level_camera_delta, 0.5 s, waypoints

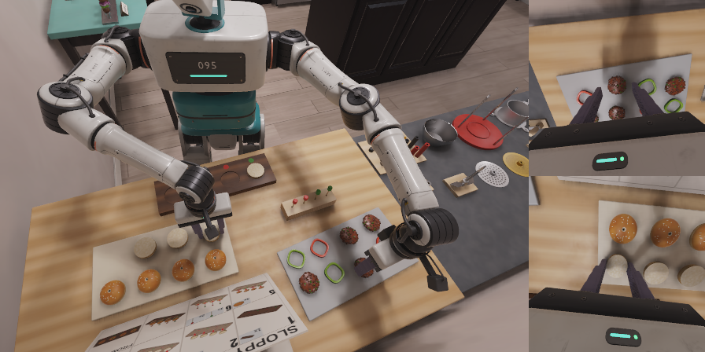R -117 708 264, 0 100 -1, -96 0 -26, 48. L 317 668 167, 0 100 0, -92 0 -40, 70. Base. Camera 736, 4 84 54, 100 -5 0

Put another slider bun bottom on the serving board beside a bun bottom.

R507480534500500500495 B500500500
